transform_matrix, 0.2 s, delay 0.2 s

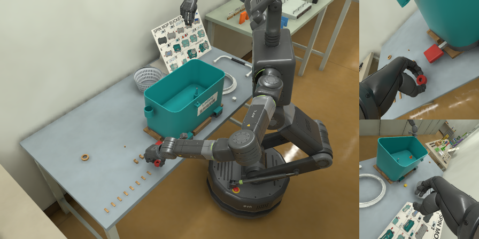R 447 -333 1047, 0 0 -100, 29 96 0, 22, tips 15 29 124, 24 66 125, 6 66 125, -10 40 66, -21 39 60. L 492 411 735, 0 1 -100, -84 54 1, 25, tips 15 -24 124, 23 -64 125, 6 -65 125, -10 -41 57, -21 -41 52. Base. Camera 260 1221 1848, 11 -70 -71, -99 -16 0
right matrix: -0.956 0.292 -0.001 0.447 0.292 0.956 -0.003 -0.333 0.000 -0.003 -1.000 1.047; gripper: 0.022; thumb: 0.015 0.029 0.124; index: 0.024 0.066 0.125; middle: 0.006 0.066 0.125; ring: -0.010 0.040 0.066; little: -0.021 0.039 0.060
left matrix: -0.543 -0.839 -0.004 0.492 -0.839 0.543 0.006 0.411 -0.002 0.007 -1.000 0.735; gripper: 0.025; thumb: 0.015 -0.024 0.124; index: 0.023 -0.064 0.125; middle: 0.006 -0.065 0.125; ring: -0.010 -0.041 0.057; little: -0.021 -0.041 0.052
base: 0.000 0.000 0.000

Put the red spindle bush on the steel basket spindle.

right matrix: -0.956 0.292 0.000 0.446 0.292 0.956 -0.003 -0.333 -0.001 -0.003 -1.000 1.047; index: 0.024 0.066 0.126; ring: -0.010 0.040 0.065
left matrix: -0.640 -0.768 -0.004 0.492 -0.768 0.640 0.006 0.411 -0.002 0.007 -1.000 0.833; gripper: 0.010; thumb: 0.015 -0.041 0.120; index: 0.022 -0.057 0.123; middle: 0.006 -0.056 0.122; ring: -0.010 -0.042 0.057
